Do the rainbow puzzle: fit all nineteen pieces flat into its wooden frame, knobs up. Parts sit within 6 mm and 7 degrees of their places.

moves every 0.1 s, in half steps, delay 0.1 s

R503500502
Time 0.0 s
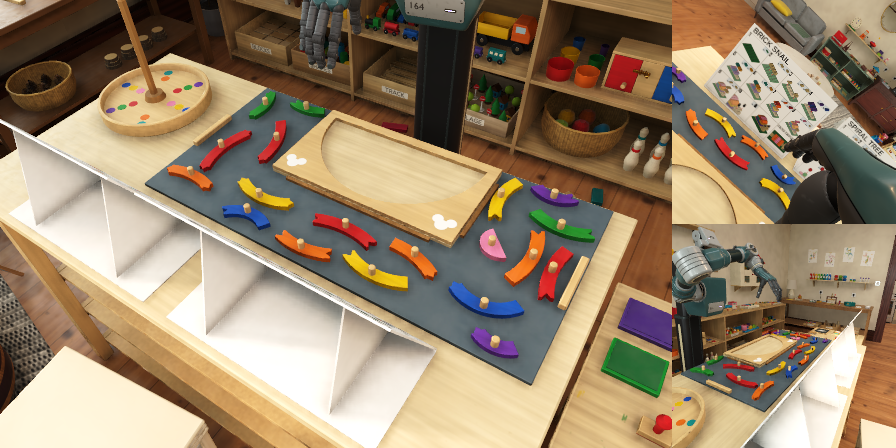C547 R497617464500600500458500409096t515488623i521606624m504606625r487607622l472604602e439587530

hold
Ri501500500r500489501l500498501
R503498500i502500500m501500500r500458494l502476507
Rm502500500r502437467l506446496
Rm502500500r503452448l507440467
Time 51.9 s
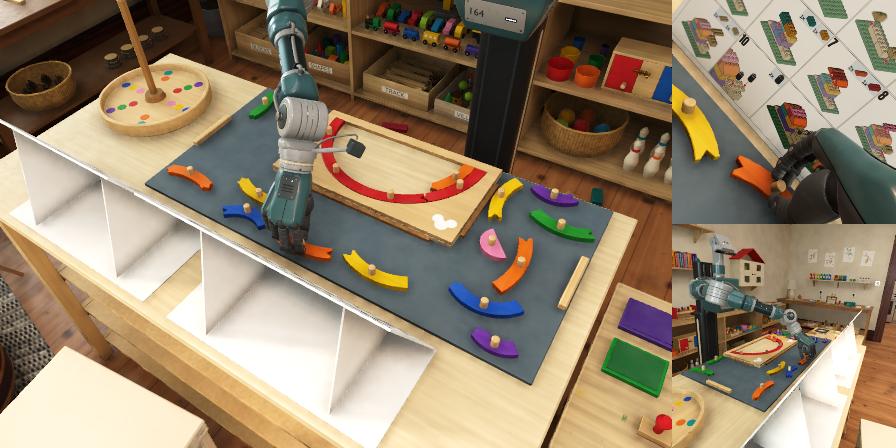C547 R474686414501600501467501406011t515533624i524559626m507559625r490540566l479539559e472613517

Rt500499500m500495500
Ri500501500m500495500
Rt500502499m500499499
Rt500504499i500499500r500500499l500500499
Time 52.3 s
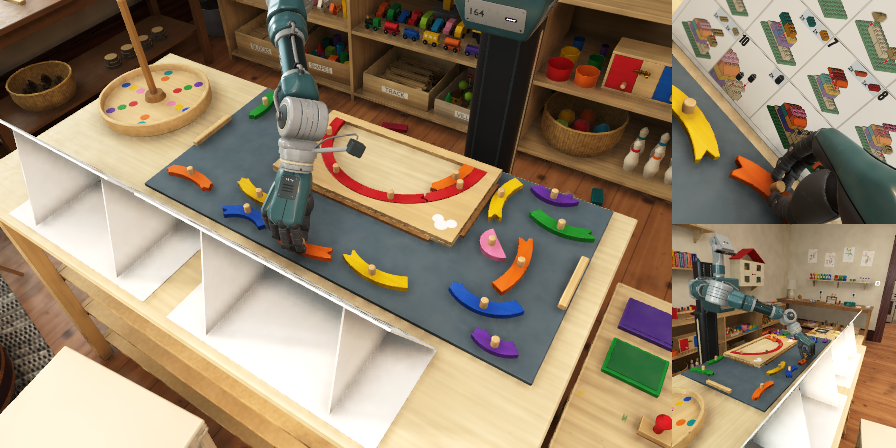C547 R474686414501600501467501406009t515532624i524559625m507553626r490540566l479539559e472613517

Ri500499500r500501498l500500498
Rt500503500
Rt500502500r500500498
Rl500500499
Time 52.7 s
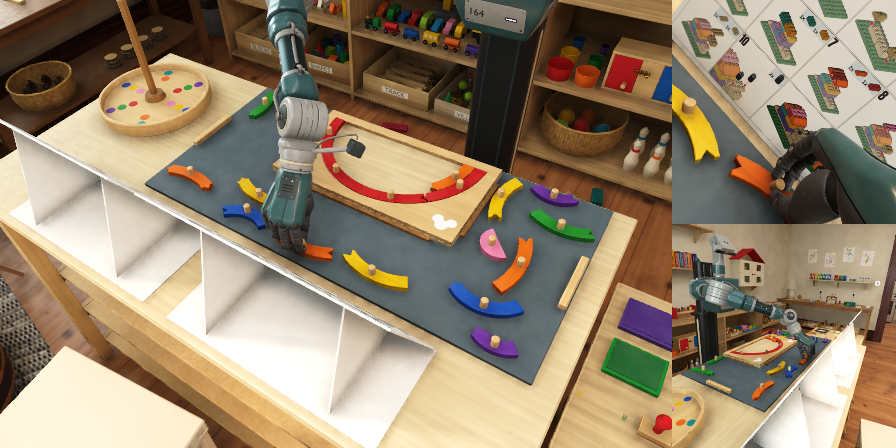C547 R474686414501600501467501406007t515535624i524559625m507554625r490541564l479539558e472613517

Rm500499500
hold
Ri500498500
hold
Rt500502500
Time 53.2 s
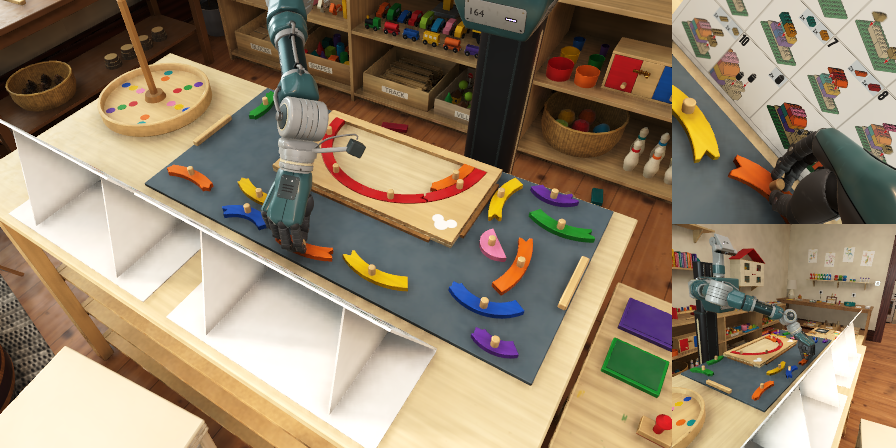C547 R474686414501600501467501406006t515535624i524559626m507554625r490540563l478539557e472613517

R504498501
R504488501t501503499i499498499m499499500
R502476501
R502456501
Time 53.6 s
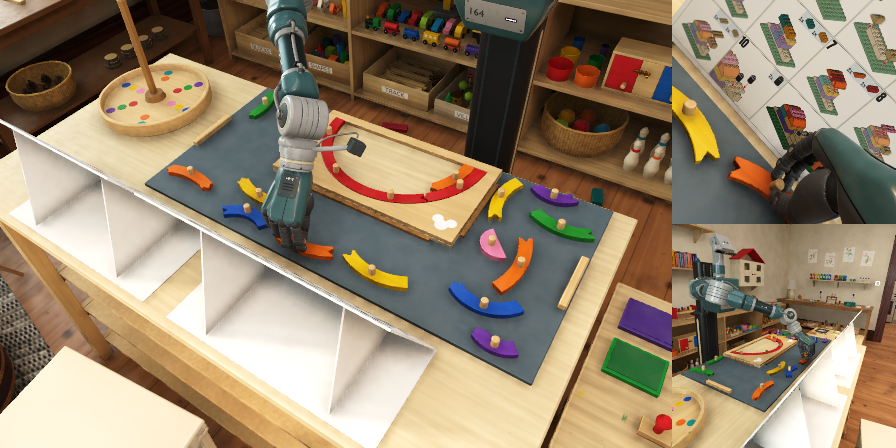C547 R474684414501600501467501406006t515536624i524559625m506554625r490540563l478539557e472612517

R506444502e499472504
R516448509500498500500e497468510
R530460520500494500500
R556474539500488500500
